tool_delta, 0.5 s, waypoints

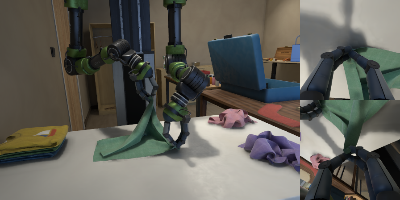R -8 182 795, 25 97 6, -90 21 38, 0, tips 0 -5 143, 12 4 146, -12 -2 144. L 79 317 632, 0 100 0, -97 0 -26, 0, tips 0 5 146, 12 -4 146, -12 -7 147. Base. Camera 1149, -1 24 97, 100 4 0

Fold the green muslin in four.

R500500500t500520488i500482490m500487492 L498501458501500485500t500475485i500518491m500520490 B500500500
